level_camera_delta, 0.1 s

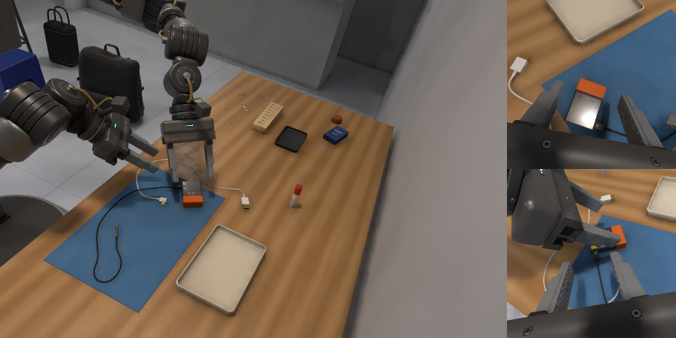R -129 530 621, 78 61 16, 21 -1 -98, 46. L -38 554 615, 24 76 -60, -93 2 -35, 68. Camera 1425, 11 64 76, 98 -18 0

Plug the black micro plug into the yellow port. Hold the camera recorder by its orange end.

R492492496501500502500 L498493502497493499500
